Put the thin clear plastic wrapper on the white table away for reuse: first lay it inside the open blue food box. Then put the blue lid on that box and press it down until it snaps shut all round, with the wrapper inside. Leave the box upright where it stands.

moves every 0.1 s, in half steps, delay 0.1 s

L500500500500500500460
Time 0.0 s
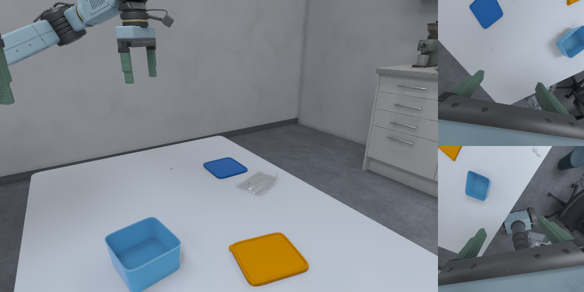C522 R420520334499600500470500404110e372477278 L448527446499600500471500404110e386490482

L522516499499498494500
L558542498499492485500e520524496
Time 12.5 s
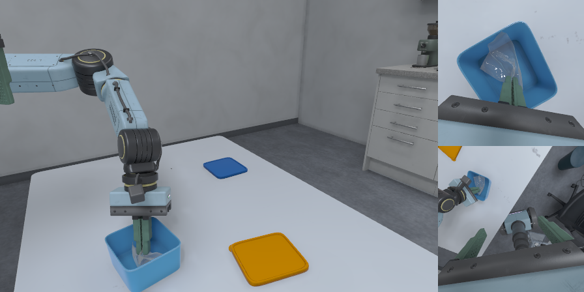C522 R420520334499600500470500404110e372477278 L458603367499596473400500506002e421519438

hold
hold
hold
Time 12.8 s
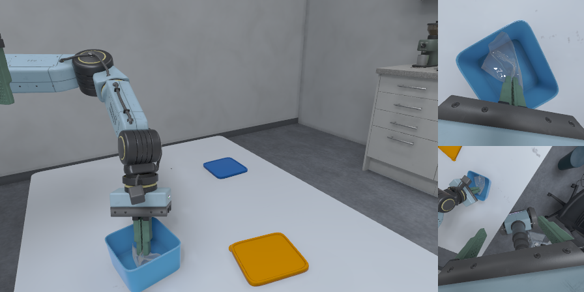C522 R420520334499600500470500404110e372477278 L458604367499596473400500506002e421520438

hold
L500496500500500500538
L500488500
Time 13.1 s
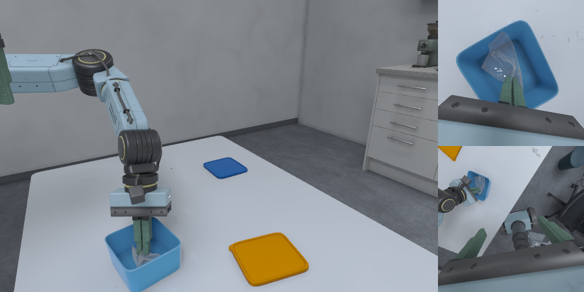C522 R420520334499600500470500404110e372477278 L458604367499596473400500506002e421520438

L500454500
L499422503
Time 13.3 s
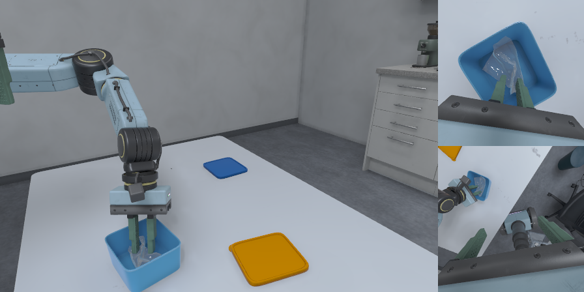C522 R420520334499600500470500404110e372477278 L458602367499596473400500506029e421519439

L503410514502502499500e493450520
L510420531506506499500
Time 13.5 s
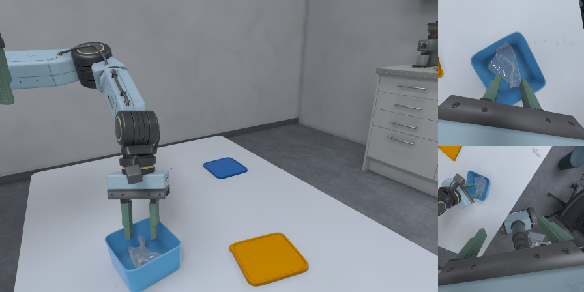C522 R420520334499600500470500404110e372477278 L458592367499596473400501506040e420515441

L526450563513512495500
L538484591518516492500
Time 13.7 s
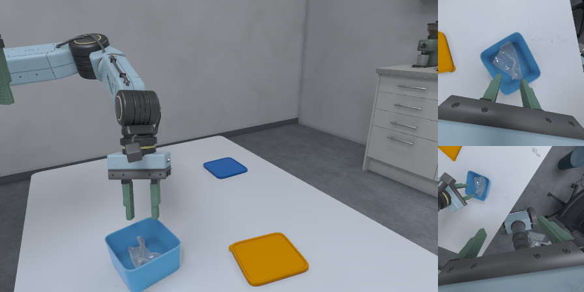C522 R420520334499600500470500404110e372477278 L460584372499597476400502509040e419510443

L542502605522518490500e490494528
L543504607522520490500e489492526
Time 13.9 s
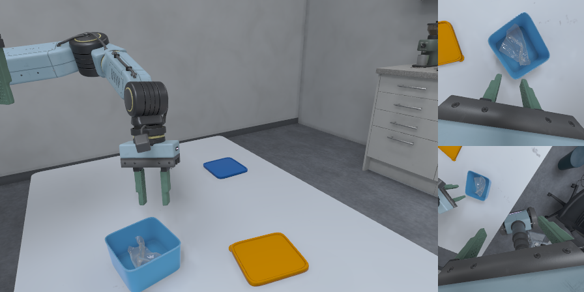C522 R420520334499600500471500404110e372477278 L465583383501599483401504516040e418509447

L544504606522520490500e488492525
L543506604522518490500
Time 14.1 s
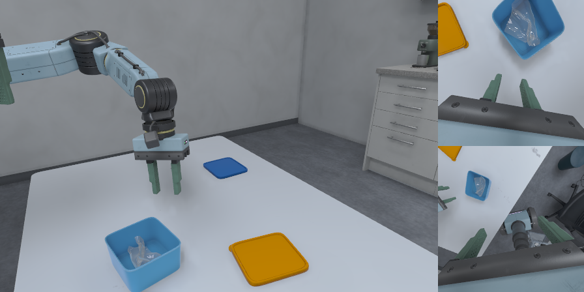C522 R420520334499600500471500404110e372477278 L468583392503599489403506522040e417508450

L543502604522518490500
L542504602522518490500
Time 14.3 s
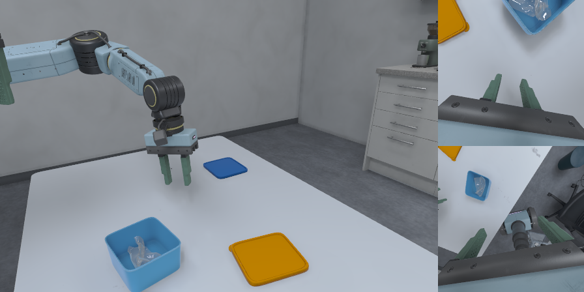C522 R420520334499600500470500404110e372477278 L474584406507600499405507531040e415508452

L543506604523518492500e491502516
L543506604522520490500e493500516
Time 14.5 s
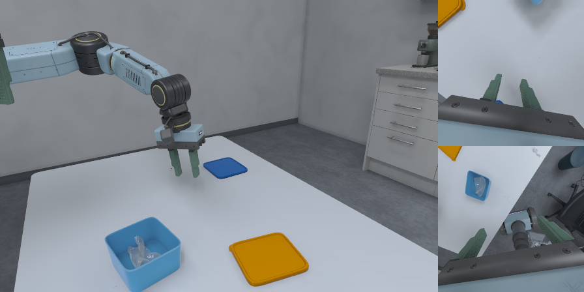C522 R420520334499600500470500404110e372477278 L479585418511599507408507539040e414508455

L544508601522520490500e491506516
L543514604522518490500e495510512
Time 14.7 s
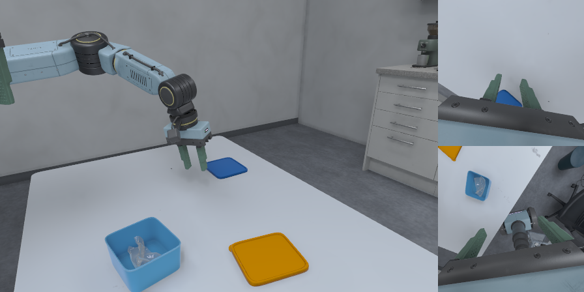C522 R420520334499600500470500404110e372477278 L484585429515598514412507546040e414508457

L545520603520518491500e495522512
L543522599519518489500e498530513
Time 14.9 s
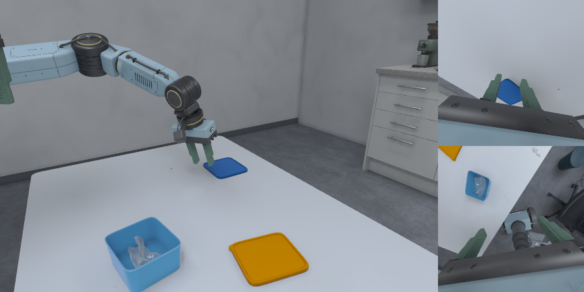C522 R420520334499600500471500404110e372477278 L489587441520596520415506553040e413510458

L541524600521518488500e499530510
L543522599522518490500
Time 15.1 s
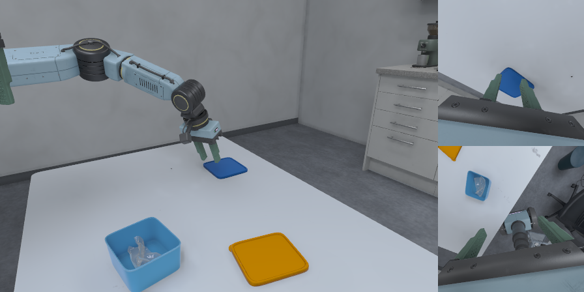C522 R420520334499600500470500404110e372477278 L492589449523594524418505558040e413513459

L546522600522518490500
L543520591519518489500
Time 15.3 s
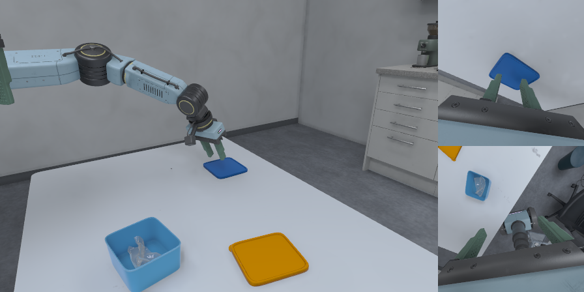C522 R420520334499600500470500404110e372477278 L498592463529590532424502565040e413516460

L525512555512510493500
L509504516
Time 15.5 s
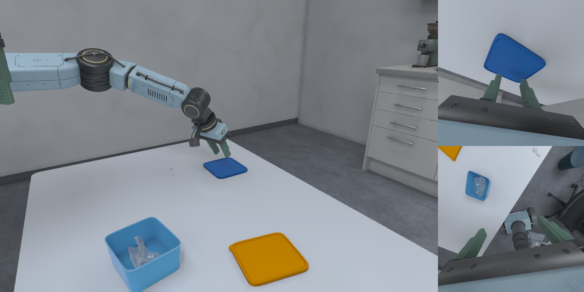C522 R420520334499600500470500404110e372477278 L502594473534587536428500570040e413520459

hold
hold
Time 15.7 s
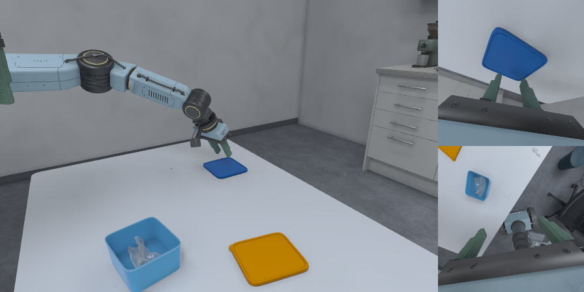C522 R420520334499600500471500404110e372477278 L503594473535586536428500570040e413521458

L500500500
L500500500
L498512496498502501516
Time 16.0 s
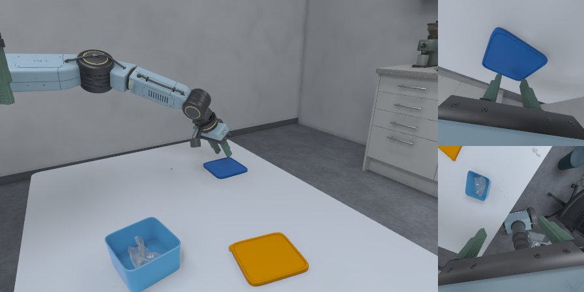C522 R420520334499600500470500404110e372477278 L503594473535586536428500570040e413521458

L494534494495502503500
L495544496496500505500
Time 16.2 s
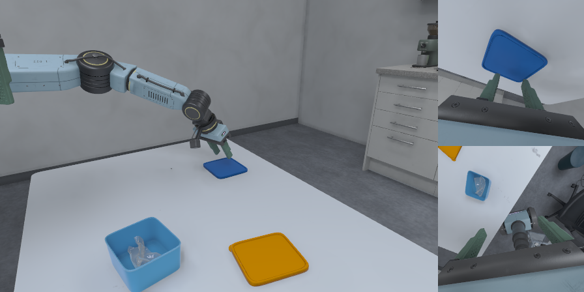C522 R420520334499600500470500404110e372477278 L502596473535587535429500570054e413521458

L499538498
L501530497498500501500
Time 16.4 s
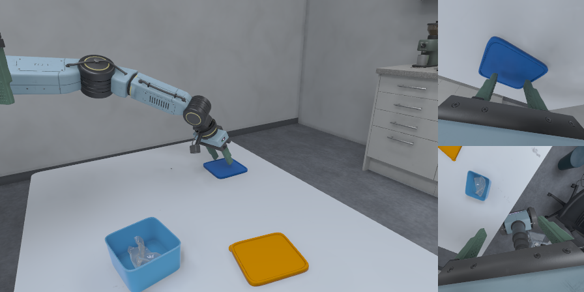C522 R420520334499600500471500404110e372477278 L502601473533588534429500570056e414524457

L500522500
L500514500
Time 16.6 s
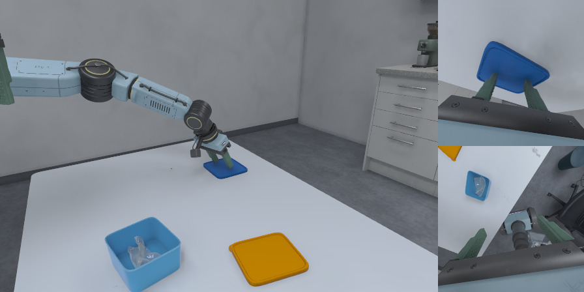C522 R420520334499600500471500404110e372477278 L502603472533588534429500570056e414527455

hold
hold
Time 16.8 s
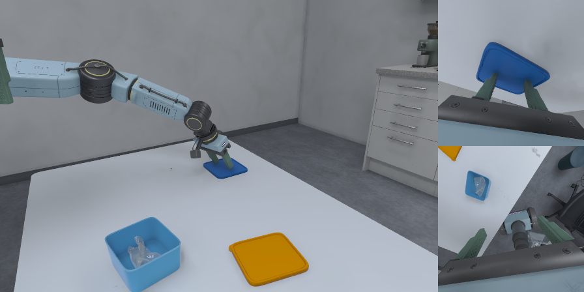C522 R419520334499600500470500404110e372477278 L502604473533588534429500570056e414528455

L479508491
L455508481
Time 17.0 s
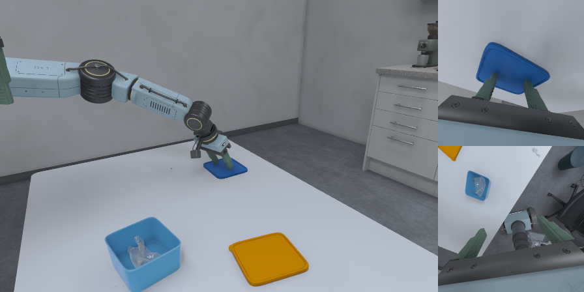C522 R420520334499600500471500404110e372477278 L501604472533588534429500570056e414528455

L445506478
L446506477
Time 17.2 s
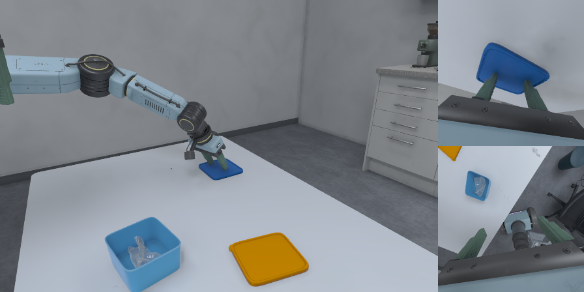C522 R420520334499600500470500404110e372477278 L496604470533588534429500570056e412524460

L449506478
L446508477498500501500
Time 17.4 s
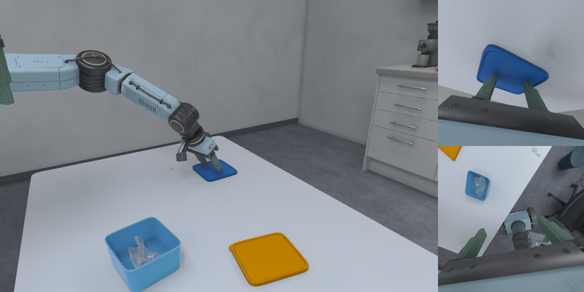C522 R420520334499600500470500404110e372477278 L492604468534588534429500570056e409522465

L445508478
L446508480
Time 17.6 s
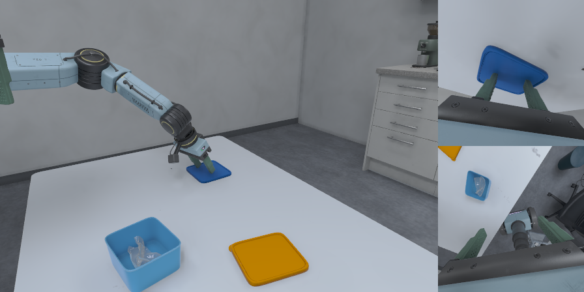C522 R420520334499600500470500404110e372477278 L487604466534588534429500571056e406520469

L446508480
L445508478
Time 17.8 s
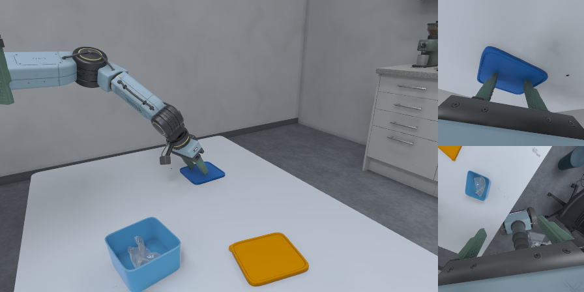C522 R420520334499600500470500404110e372477278 L480604463534588534429500571056e403519473

L445508478
L450506480
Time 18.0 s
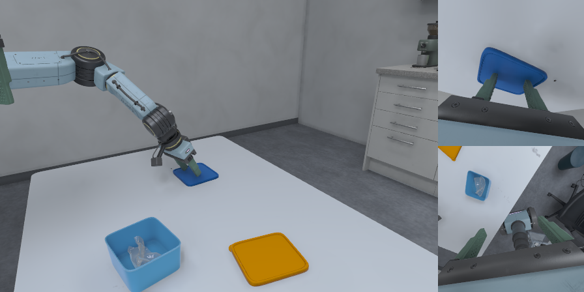C522 R420520334499600500470500404110e372477278 L474604460534588534429500571056e401519475

L467502486
Re499500498 L487494498496498502500e488506511
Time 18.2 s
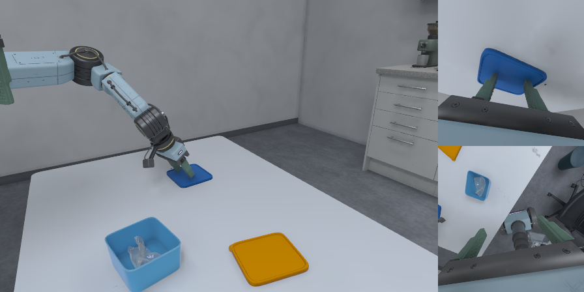C522 R420520334499600500470500404110e372477278 L469604458534588534429500571056e399519478

L499474510493492504500
L503458521488486507500
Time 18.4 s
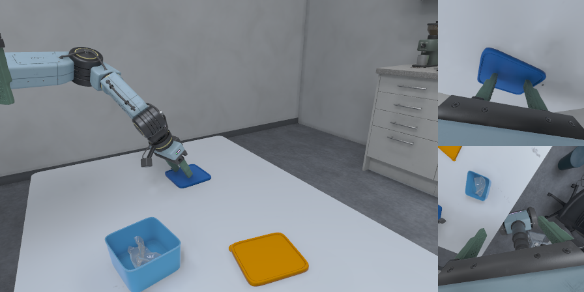C522 R420520334499600500471500404110e372477278 L469603459532589533428500570056e398519479

L511466533477478513500
L514486547471468518500
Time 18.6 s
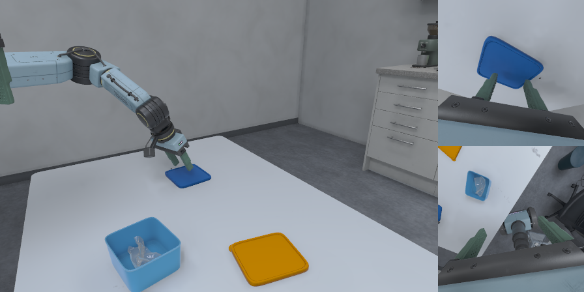C522 R420520334499600500470500404110e372477278 L469598461527591530424502565056e396518480

L516492550468464520500
L516492550468466520500
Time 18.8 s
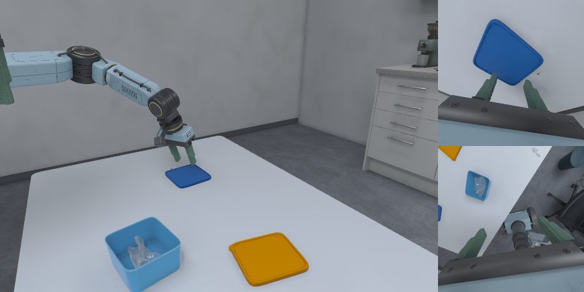C522 R420520334499600500470500404110e372477278 L471597466520595524418503557056e396518480

L516492550468466520500
L516494546469466519500
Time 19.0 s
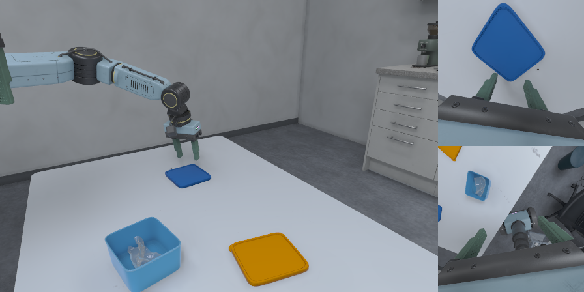C522 R420520334499600500470500404110e372477278 L473596471510599514411502545056e398518479

L510498526481480511500
L504502507
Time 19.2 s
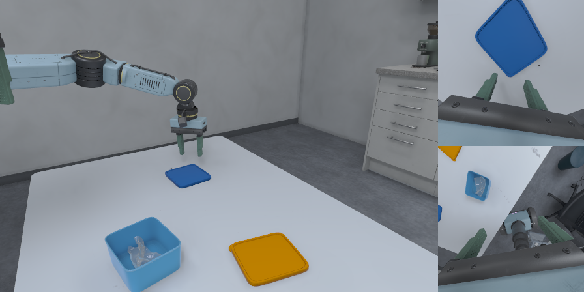C522 R420520334499600500471500404110e372477278 L475595477500600501405500531056e402520474

L501502502
L501504502502498499500
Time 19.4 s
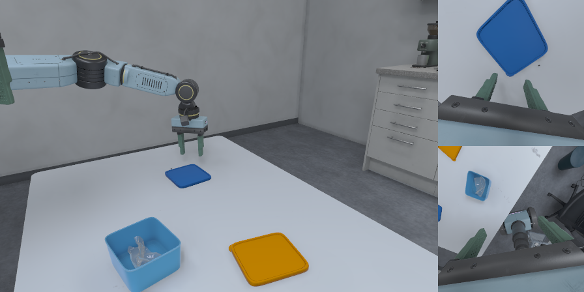C522 R420520334499600500470500404110e372477278 L475595477500600499405500530056e403521473

hold
hold
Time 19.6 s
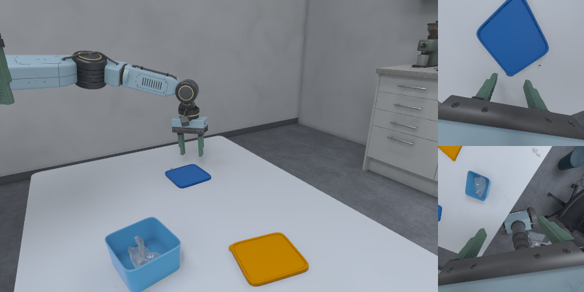C522 R420520334499600500470500404110e372477278 L475596477500600500405500530056e403521473

hold
L502526508500492500500
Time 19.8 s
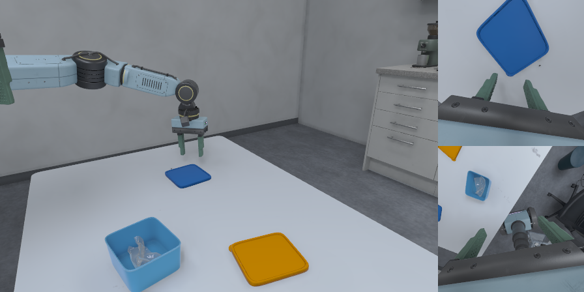C522 R420520334499600500470500404110e372477278 L475596477500600500405500530056e403521473

L506550515500484500500
L506552511500486500500
